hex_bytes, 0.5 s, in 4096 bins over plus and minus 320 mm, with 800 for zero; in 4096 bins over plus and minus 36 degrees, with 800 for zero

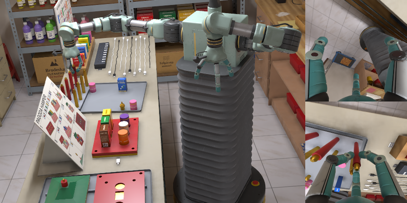R -527 1002 2231, 0 100 0, 36 0 93, 14, tips 0 -14 147, 14 8 147, -14 8 147. L 190 795 1575, 0 100 0, -87 0 49, 142, tips 0 82 147, 71 -41 147, -71 -41 147. Base. Camera 1124, -4 49 87, 100 8 0

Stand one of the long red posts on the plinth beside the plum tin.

7F37FB780800800800FF78008417DE7BC7D57CF8497D47D2800800800800800800000800800800800800800800800800800800800
